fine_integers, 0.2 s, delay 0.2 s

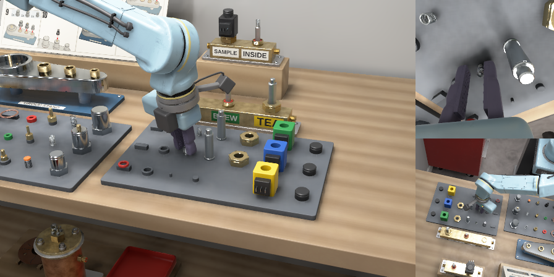R 515 -362 28, 16 -7 -98, -43 -90 0, 19. Camera -237 -680 496, 82 31 -49, 34 -94 -3
51541,-36193,2823,30171,-6822,2733,1858

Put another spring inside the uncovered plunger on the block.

51622,-36133,2843,30173,-6812,2736,949
